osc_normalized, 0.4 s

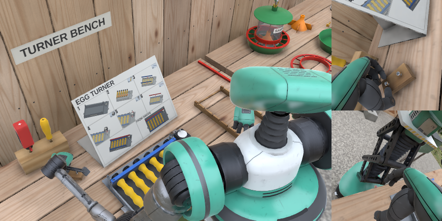R 325 -195 119, 1 0 -100, -90 44 0, 69, tips 15 5 124, 24 89 126, 7 88 125, -10 41 66, -21 39 60. L 472 497 15, 11 17 -98, -90 43 -3, 10, tips 17 -29 106, 18 -65 107, 7 -43 74, -10 -40 66, -21 -39 60. Base. Camera -401 447 1123, 66 -28 -70, -38 -93 1

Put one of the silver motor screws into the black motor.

[0.000, 0.000, 0.000, 0.000, 0.000, 0.000, -0.43, 0.000, 0.000, 0.000, 0.000, 0.000, 0.000, 0.000, 0.000, 0.000, 0.000, 0.000, 0.000, 0.000, 0.000, 0.000, -0.006, -0.003, 0.015, 0.000, 0.000, 0.000, 0.78, 0.000, 0.000, 0.000, 0.000, 0.000, 0.000, 0.000, 0.000, 0.000, 0.000, 0.000, 0.000, 0.000, 0.000, 0.000, 0.000, 0.000, 0.000]
